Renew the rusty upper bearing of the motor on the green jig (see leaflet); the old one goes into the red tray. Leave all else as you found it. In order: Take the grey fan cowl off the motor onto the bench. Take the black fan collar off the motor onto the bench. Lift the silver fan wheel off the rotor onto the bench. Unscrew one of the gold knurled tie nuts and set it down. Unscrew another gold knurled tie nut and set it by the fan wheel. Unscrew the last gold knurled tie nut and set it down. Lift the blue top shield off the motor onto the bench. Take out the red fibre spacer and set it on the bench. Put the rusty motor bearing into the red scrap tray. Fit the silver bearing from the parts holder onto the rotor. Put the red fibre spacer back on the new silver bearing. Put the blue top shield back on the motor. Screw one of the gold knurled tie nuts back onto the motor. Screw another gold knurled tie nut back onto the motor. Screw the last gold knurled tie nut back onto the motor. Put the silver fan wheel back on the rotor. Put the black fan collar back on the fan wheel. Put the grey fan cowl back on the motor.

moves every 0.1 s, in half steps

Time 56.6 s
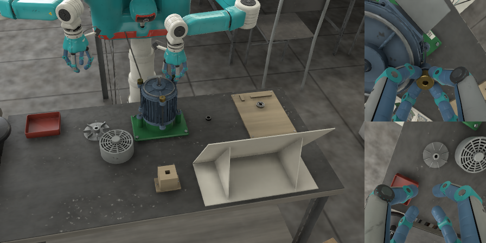C544 R417706535500600499489499401031t500478623i522500623m500522623r478500623e351664563 L502727550500600500466500594017t500515623i515500623m500485622r485500623e567675583

L500496500500394500500t500489495i485500492m500512494r513500493
L500496500500394500500m500513494
L500496500500394500500m500512494
L500496500500394500500i485500493e501512501
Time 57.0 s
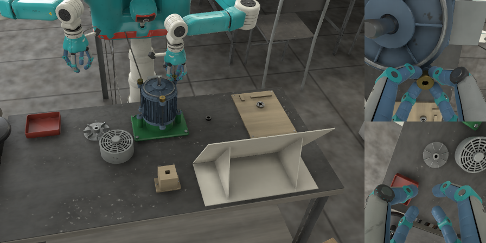C544 R417706535500600499489499401031t500478623i522500623m500522623r478500623e351664563 L502727550500600500410500543017t500515623i515500623m500485622r485500623e567676583

L501496501500394500500
L501496501500394500500
L500496500500392500500
L500496500500392500500
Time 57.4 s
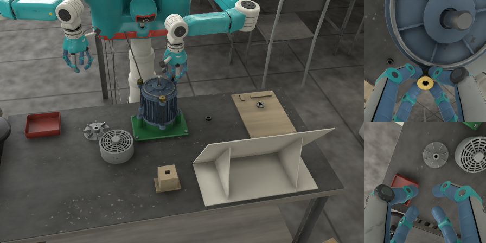C544 R417706535500600499489499401031t500478623i522500623m500522623r478500623e351664563 L502727550500600500406500465017t500515623i515500623m500485622r484500623e567678583

L501496501500394500500
L501496501500394500500i486501493r513501493
L500496500500394500500t500491496i488501495m500510496r511501495
L500496500500392500500i487501494m500511495r512501494
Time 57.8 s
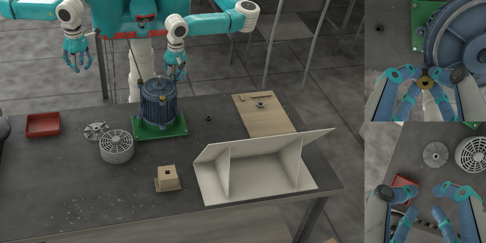C544 R417706535500600499489499401031t500478623i522500623m500522623r478500623e351664563 L502727550499600500458500409017t500515623i515500623m500484623r484500623e567679583

L500494500500390500500t500490495i486501493m500512494r513501493
L500494500500390500500i486501493r513501493
L500494500500388500500i486501493r513501493
L500492500500388500500
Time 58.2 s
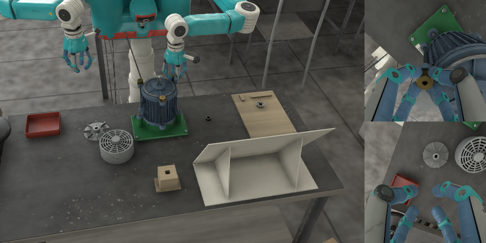C544 R417706535500600499489499401031t500478623i522500623m500522623r478500623e351664563 L502727550500600500538500408017t500515623i515500624m500484623r485500623e567680583

L500492500500388500500
L500492500501388501500
L499494501501388501500
L499496501500414500500
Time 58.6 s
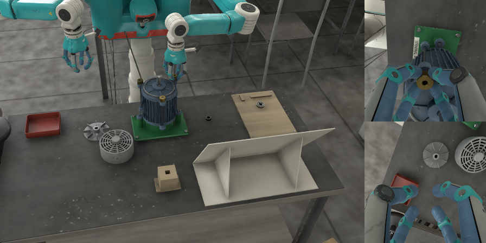C544 R417706535500600499489499401031t500478623i522500623m500522623r478500623e351664563 L502726550499600500594501466017t500515623i515500624m500484623r485500622e567681583

L499496501500458500500
hold
hold
R527498507501510499500 L501482501500506500500t500493497i490501495m500508497r507501497
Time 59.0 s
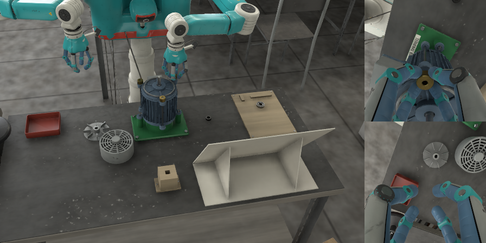C544 R417706535500600499489499401031t500478623i522500623m500522623r478500623e351664563 L502726550499600500599501484017t500515623i515500624m500484623r485500622e566681583

R557498511501520499500e544496473 L501462501500514500500t500494497i491501496m500507497r507501497
R586496515500530500500 L503446500500540500500i491501496m500506497r506501497
R602496519500536500500 L508440497499564499500i492501496r506501497e504446499
R609498521500540500500 L532448484499562499500i492501496r506501497e518450507
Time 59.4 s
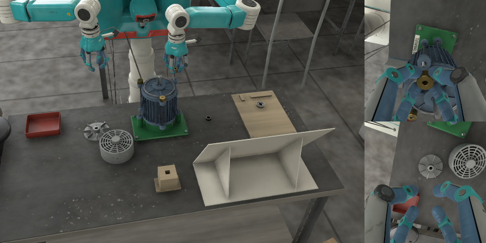C544 R434706538500600500469500405031t500478623i522500623m500522623r478500623e365663556 L503716549500600500591500458018t500515623i515500624m500484623r484500623e567674582

R609498521500540500500 L561464467500546500500t500495498i492501497m500506498r506501498
R610496519500540500500 L582482454501530501500i492501497m500505498r506501498
R609498521499540499500 L590494449500522500500i492501497r506501498
R599514519499542499500 L592506447499520499500
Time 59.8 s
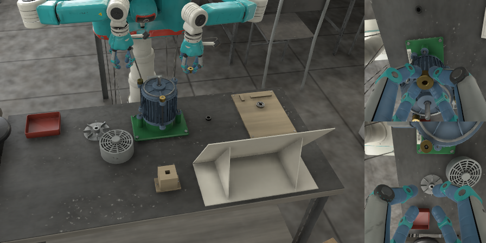C544 R458706542500600501442500418031t500478623i522500623m500522623r478500623e386663550 L519712540499600500576501435018t500515624i515500624m500484623r484500623e574670586

R583532518499542499500 L590518449499522499500
R551544511500536500500 L579542454500530500500i493501497r506501498
R517546506500524500500 L565566463500536500500i493501497r506501498
R499530501499512499500 L541586476499542499500i492501496r506501497
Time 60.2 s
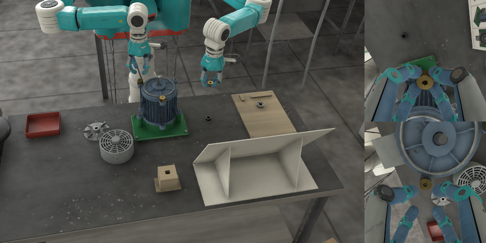C544 R470715544500600501423500436031t500478623i522500623m500522623r478500623e398667549 L537721530499600501561501421018t500515624i515500624m500484623r484500623e578674589

L521598487499544499500i493501496r506501497
L508604497500542500500t500494497i492501496m500506497r506501497
L501606501499540501500i491501496m500507497r507501497
L497606503497540500500t500493497i490501496m500508497r508501496
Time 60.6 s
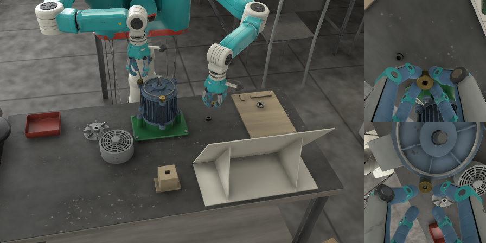C544 R469716544500600500422500437031t500478623i522500623m500522623r478500623e397668549 L540744528499600501533501406018t500515624i515500623m500484623r484500623e577685590

L497606503497540500500t500494497i491501496m500507497r507501496
L499604501500540500500t500493497i490501495r508501496
L499602501500538500500i490501495r508501496
L499582501499530501500i490501495r508501496
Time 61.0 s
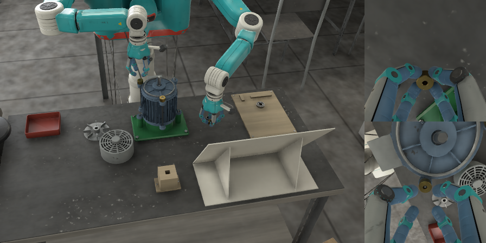C544 R469716544500600500422500437031t500478623i522500623m500522623r478500623e397668549 L540768528500600501504501400018t500515623i515500623m500484623r484500622e573696590

L497556503499520501500i490501496r508501497
L499526501499510499500t500494497i492501496m500506497r506501497
L499506501499504499500t500495498i493501497m500505498r505501498
Li493501497r505501498
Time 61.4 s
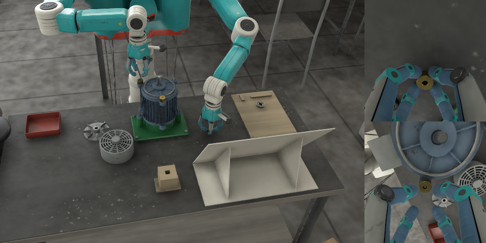C544 R469716544500600500422500437031t500478623i522500623m500522623r478500623e397668549 L540776528500600500494500400018t500515623i515500623m500484623r484500623e570700590

Li493501497r505501498
R500498503500504500500 Lt500493497i491501496m500507497r507501497
R500504503500522500500 L500504503i490501495m501508496r509501496
R501514501500542500500 L499512501i489501495m501509496r509501496
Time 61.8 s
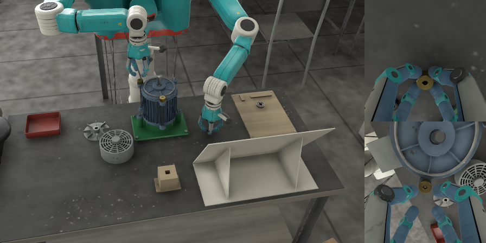C544 R469717544500600500418500442031t500478623i522500623m500522623r478500623e397668549 L540776528500600500494500400018t500515624i515500623m500484623r484500623e570700590

R501526501499552501500e503508500 L499516501t500493497i489501495r509501496
R500534503499550501500e503512500 L499514501i489501495r509501496
R500534503500530500500e500516500 L501508501i489501495r509501496
R500530503t500504500i496500500m500496500r504500500 Lt500495497i492501496m500506497r507501497
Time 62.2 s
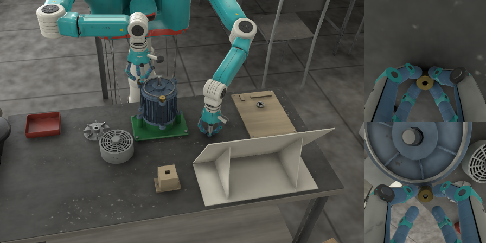C544 R470724544500600500404500471031t500478623i522500623m500522623r478500623e398671549 L540779528500600500494500400017t500515623i515500623m500484623r484500623e569702590

R500516500500502500500i495500500m500495500 Lt500498499i497500499m500502499r502500499
R500504500t500505500m500495500r505500500 Lt500501500i501500500m500499500r499500500
Rt500504500i495500500m500495500r505500500 Lt500503500i503500500m500498500r498500500
Rt500504500i495500500m500495500r505500500 Lt500504500i504500500m500497500r497500500
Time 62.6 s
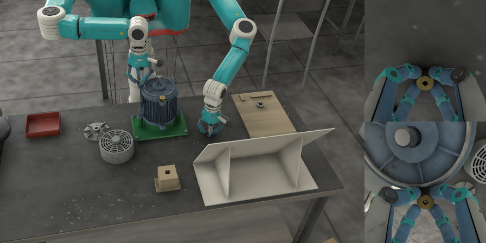C544 R470727544500600500404500472021t500483623i518500623m500517623r483500623e398672549 L540779528500600500494500400020t500516623i516500623m500483623r483500623e569702590

Ri495500500m500495500r505500500 Lt500505501i505500501m500496500r496500500
Rt500501500i497500499m500497499r502500499 Lt500508501i507500501m500494500r493500500
Rt500505498i492500496m500492496r507500496 Lt500508501i508500501m500493501r493500501
Rt500508496i487500493m500487493r512500494 Lt500508501i508500501m500496501r496500501
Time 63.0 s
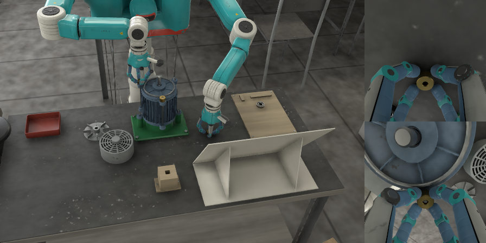C544 R470726544500600500404500472019t500484624i516500624m500516624r484500623e398672549 L540779528500600500494500400029t500520623i519500622m500478623r478500623e569702590

Rt500509495i486500492m500486492r513500493 Lt500506501i507500501
Rt500509495i487500493 Lm500498501
Rm500487493 Lt500499500i499500500m500502500r502500500
Lt500494498i492500497m500507497r507500497
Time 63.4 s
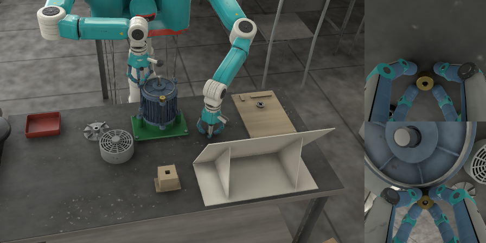C544 R470727544500600500404500472017t500485623i515500623m500515623r485500623e397672549 L540779528500600500494500400033t500524623i523500623m500477623r477500623e569702590

Lt500490497i487500495m500512495r512500495
Lt500491497i487500495m500512495r512500495
R500496503500492500500t500510495i485500492m500484492r515500492 L500494503t500503501i505500502m500495502r495500502
R500496503500454500500t500516491i477500486m500477486r523500486 L500474503t500507503i508500504m500492504r493500503
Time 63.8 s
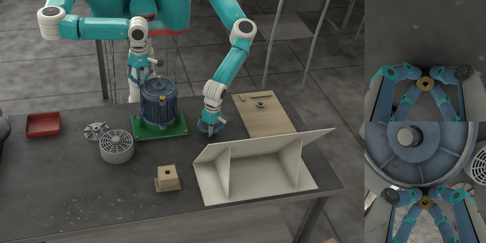C544 R470727544500600500406500466017t500485623i515500623m500515623r485500623e397672549 L540779528500600500494500400023t500519622i517500621m500483621r482500621e569702590

R500496503500412500500t500517490i476500484m500475484r524500485 L500450500500502500500t500507503i509500504m500491504r492500503
R500496503500392500500 L500434500500512500500t500503502i504500502m500496502r496500502
R501496501501388499500i476500485 L500426503500524500500t500499500i501500500m500499500r499500500
R501496501501388499500 L501418501500530500500t500499499i499500499m500501499
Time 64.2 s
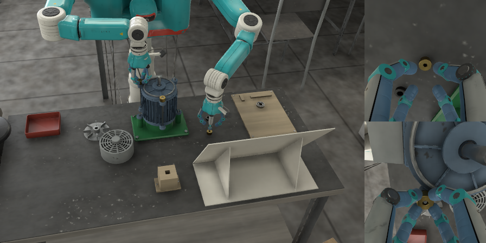C544 R470727544500600500458500409016t500486622i515500622m500515623r485500623e397673549 L540765528500600500483500402033t500523624i523500624m500477624r477500623e573695590

R500496503500388500500e500494500 L501414501500534500500
R500496503500388500500 L501412501500536500500r501500500
R501494501500388500500 L500412503500534500500
R500494503501388499500 L500412503500534500500
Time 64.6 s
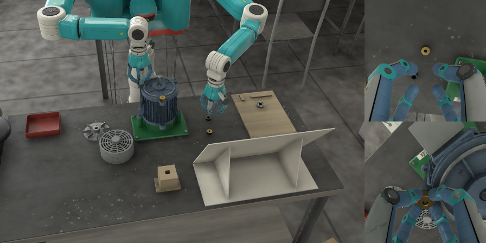C544 R470727544500600500539500408016t500485622i515500622m500515623r485500623e398672549 L540747528500600500458500409032t500523623i522500623m500478623r478500623e577685590

R500496503500388500500 L500412503500536500500
R500496503500388500500 L500412503500536500500
R500496503500388500500e497494500 L501414501500534500500
R500496503501388499500 L503418506500534500500
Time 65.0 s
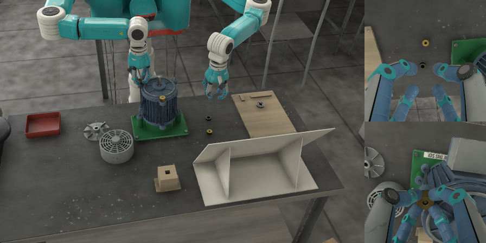C544 R470727544500600500594500466016t500486622i515500622m500515623r485500623e397672549 L540728528500600500436500424032t500523623i522500623m500478623r478500623e579676590

R500494503500388500500 L504422513500534500500
R500494503500388500500 L507430518500534500500
R500496503500386500500 L510438527500536500500
R500496503500386500500 L513448535500536500500
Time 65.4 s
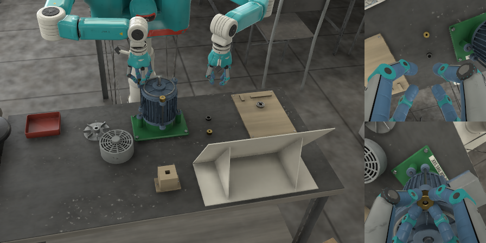C544 R470727544500600500588500548016t500485622i515500622m500515623r485500623e397672549 L542714532500600500418499443032t500523623i522500623m500478623r478500623e582668592

R500496503500388500500e500494500 L517456542500534500500
R500496503500388500500 L520466551500534500500
R500494503500388500500 L524474558500534500500
R500494503500388500500 L527484569501534499500
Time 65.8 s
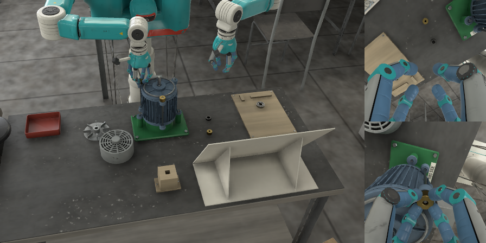C544 R470727544500600500524500597016t500485622i515500622m500515623r485500623e397672549 L546708544500600500406500466032t500523623i522500623m500478623r478500623e589665599

R500496503500388500500 L530490575501534499500
R500496503500388500500 L530492578500534500500
R500496503500388500500e500494500 L530496575500534500500
R500496503500388500500 L524498561501526501500
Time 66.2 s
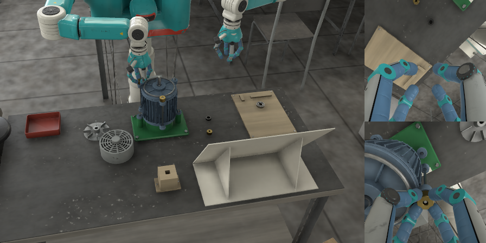C544 R470727544500600500444500583016t500485622i515500622m500515623r486500622e398672549 L553707559500600499400500491032t500523623i522500623m500478623r478500623e599663612

R500494503500394500500t500513493i482500490m500481490r518500490 L517498545501518501500
R500494503501434499500t500504498i493500497m500493497r507500497 L507498524500510500500
R500494503500486500500t500499500i501500500m500501500r499500500
R500492503500544500500t500498500i502500500m500502500r498500500
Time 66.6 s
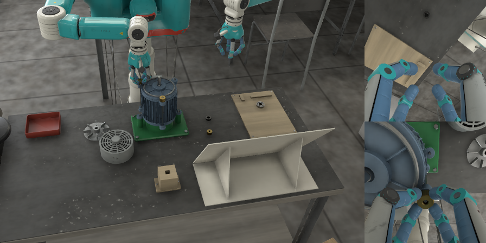C544 R470726544500600500420499561019t500484623i517500623m500516623r484500623e398672549 L554708563500600500400500497032t500523623i522500623m500478623r478500623e602663618

R500492503500588500500t500497500i503500500m500503500r497500500
R499494501500608500500t500496499i503500499m500504499r496500499e497494500 L500496503
R499496501499612501500t500497500i503500499r496500500
R499496501499612501500t500498500m500503500
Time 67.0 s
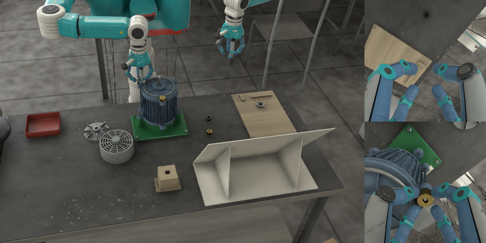C544 R470725544500600500487500599027t500480622i520500622m500520623r481500622e397671549 L554707564500600500400500497032t500523623i522500623m500478623r478500623e602662618

R500498503500612500500t500498500i502500500r497500500
R499498501500612500500r498500501
R500498500499612501500t500499500m500501500
R501496501499612501500t500499501i501500501e500494500
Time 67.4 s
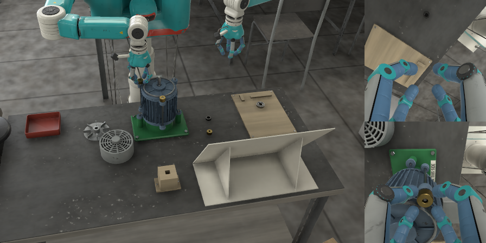C544 R470726544499600500565500576029t500479622i521500622m500521623r478500623e398672549 L554707564500600500400500497032t500523623i522500623m500478623r478500623e602662618

R500496503500612500500
R499496501500612500500
R499498501500612500500
R500498503500610500500
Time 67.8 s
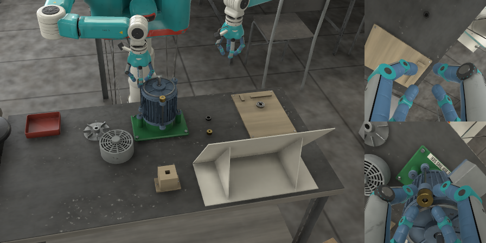C544 R470725544500600500600500504031t500478623i522500623m500522623r478500623e397671549 L554707563500600500400500497032t500523623i522500623m500478623r478500623e602663618

R500498503500610500500e500496500
R499498501499612501500
R499498501499612501500
R500498503500612500500
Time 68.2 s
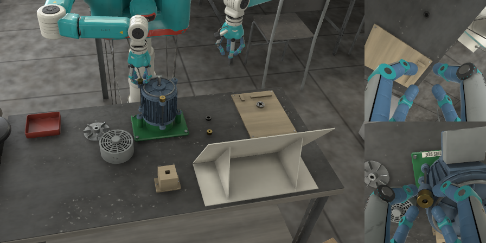C544 R470726544499600500570500429031t500478623i522500623m500522623r478500623e398671549 L554707563500600500400500497032t500523623i522500623m500478623r478500623e602663618

R500496500500612500500
R500496500500612500500e497496500
R500498503499612499500
R500498503499612501500
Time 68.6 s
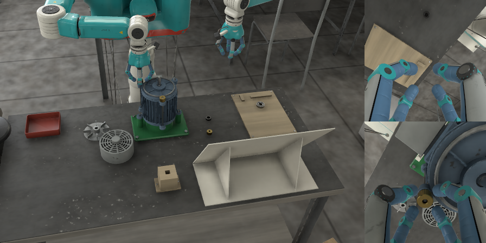C544 R470726544500600500495500400031t500478623i522500623m500522623r478500623e397671549 L554707564500600500400500497032t500523623i522500623m500478623r478500623e602663618

R499498501500612500500
R499496501500612500500
R499496501500612500500e500496500
R500498503499610501500
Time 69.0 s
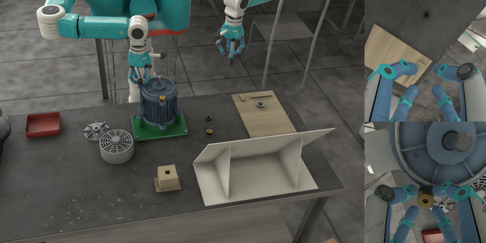C544 R470725544500600501430500429031t500478623i522500623m500522623r478500623e397671549 L554707563500600500400500497032t500523623i522500623m500478623r478500623e602663618

R500500503499604501500t500505500i495500500m500497501r505500500
R500502503500568500500t500506500i494500500m500496501r506500500
R500502500499526499500t500506500m500495500
Rt500506500i494500500m500494500r506500500
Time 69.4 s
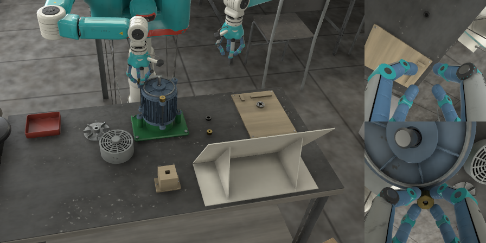C544 R470726544500600500404500472021t500484624i517500624m500518624r483500624e397672549 L554707563500600500400500497032t500523623i522500623m500478623r478500623e602663618

R500498503500500500500t500506500i494500500m500494500r506500500
Rt500502499i498500499m500498499r502500499
R499498501t500508495i488500493m500488493r512500493
R499498501500492500500t500514491i479500487m500479487r521500487
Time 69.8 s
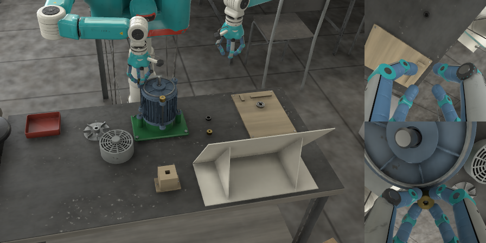C544 R470726544500600500404500472018t500485623i516500623m500516623r485500623e397672549 L554707563500600500400500497032t500523623i522500623m500478623r478500623e602663618

R499498501500454500500t500518489i474500483m500474483r526500483
R499496501500412500500m500475484
R499496501500392500500e500494500
R500496500500390500500
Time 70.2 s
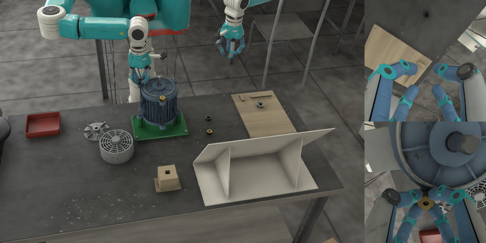C544 R470727544500600500440500420016t500486623i515500623m500516623r486500623e398672549 L554707563500600500400500497032t500523623i522500623m500478623r478500623e602663618

R500496500500390500500
R500496500500388500500
R500496500501388499500
R500496500501388499500
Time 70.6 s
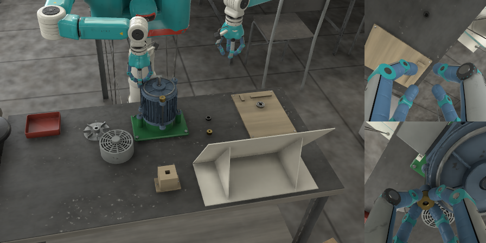C544 R469727544500600501518501402016t500486623i515500623m500516623r486500623e398672549 L554707564500600500400500497032t500523623i522500623m500478623r478500623e602663618

R501496501499388499500e497494500
R501496501499388499500
R501496501500390500500
R501496501500390500500
